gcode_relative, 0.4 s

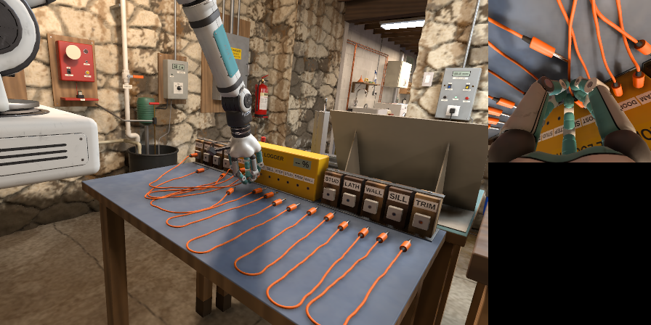R 680 65 800, 28 0 -96, 96 5 28, 14, tips 0 -15 147, 13 -4 147, 10 13 147, -10 11 147, -12 -4 146. Base. Camera 5 -519 1074, 72 65 -24, 68 -74 6

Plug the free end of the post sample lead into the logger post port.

G91 G1 X12.3 Y-0.5 Z2.8 A0.0 B0.0 C0.0 S0.0
M100 (thumb) 0.0 8.3 -4.9
M100 (index) -11.6 3.4 -7.2
M100 (middle) -7.2 -9.5 -6.7
M100 (ring) 6.7 -10.3 -6.3
M100 (little) 10.6 3.7 -6.3
